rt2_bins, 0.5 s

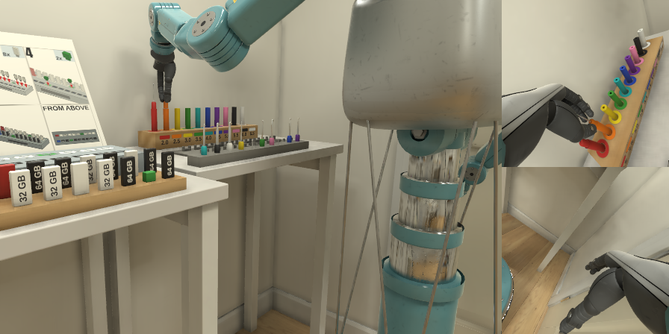R 151 -290 570, 1 0 -100, 100 1 1, 96, tips 15 -12 123, 21 106 124, 4 106 125. L 602 331 938, 2 -1 -100, -96 27 -3, 13, tips 15 -33 124, 24 -61 125, 6 -61 126. Base. Camera -417 802 962, 78 -59 -19, -60 -80 2

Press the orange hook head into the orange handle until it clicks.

0 128 128 128 128 128 128 0 128 128 128 128 128 128 128 128 128 128 128 125 128 128 128 255 128 124 128 128 136 128 129 136 127 128 128 128
